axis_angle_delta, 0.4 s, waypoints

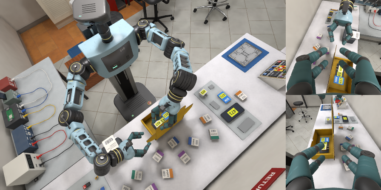R 596 -177 221, 3 85 -53, 100 -4 0, 42, tips 19 -29 131, 19 30 131, -19 30 131, -19 -30 131. L 599 -71 323, 14 -66 -74, -98 -20 0, 28, tips 19 22 131, 19 -22 131, -19 -22 131, -19 22 131. Base. Camera 741 -168 962, -42 17 -89, 59 79 -13

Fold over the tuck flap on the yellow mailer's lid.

right position: 0.1 4.5 -3.6; rotation: 0.45 -0.39 -0.80 0.5; gripper: 3.0; thumb: 0.0 0.6 0.0; index: 0.0 -0.7 0.0; middle: 0.0 -0.7 0.0; ring: 0.0 0.7 0.0
left position: 0.0 -0.1 -1.6; rotation: 0.26 -0.08 0.96 0.2; gripper: 2.9; thumb: 0.0 -0.1 0.0; index: 0.0 -0.1 0.0; middle: 0.0 0.0 0.0; ring: 0.0 0.0 0.0
base: 0.0 0.0 0.0
